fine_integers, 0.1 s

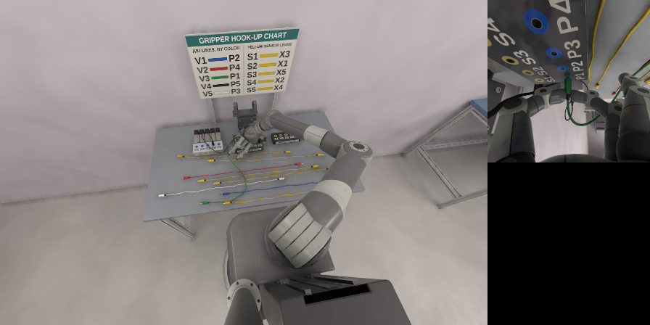R 657 89 920, 16 67 -72, -96 27 4, 6, tips 0 -17 157, 30 98 175, 0 12 160, -30 99 175. Base. Camera 6 146 1762, 51 -8 -86, -15 -99 0
65740,8855,91972,-14856,19913,6366,576,0,-1699,15737,3034,9771,17534,0,1208,15973,-3034,9904,17489,0,0,0

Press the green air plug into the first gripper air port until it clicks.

65642,8863,90661,-14891,19945,6385,0,0,-198,14937,3034,9571,17634,0,-1092,14473,-3034,9804,17537,-16,-1,-2
